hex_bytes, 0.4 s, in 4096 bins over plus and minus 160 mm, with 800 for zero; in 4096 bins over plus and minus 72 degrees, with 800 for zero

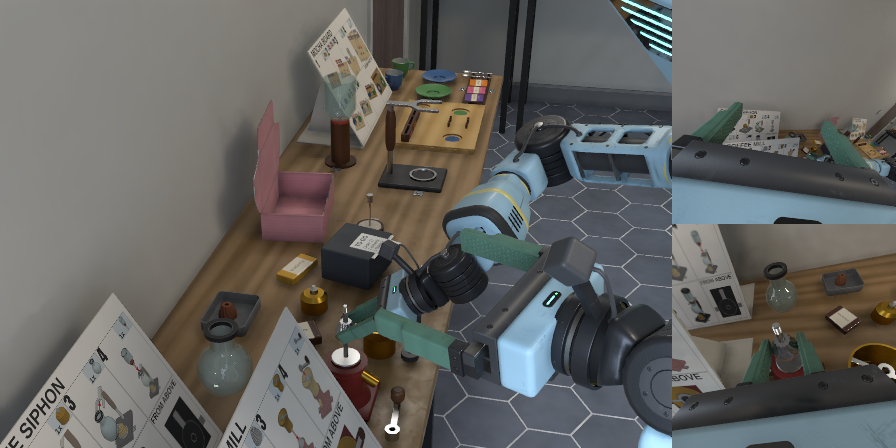R 6 840 1127, -82 57 12, 14 -2 99, 35. L 74 392 586, -75 7 65, 64 -16 75, 110. Base. Camera 1792, -1 50 87, 100 2 0

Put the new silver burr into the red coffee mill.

67A807900800800800C55800800800800800800000800800800
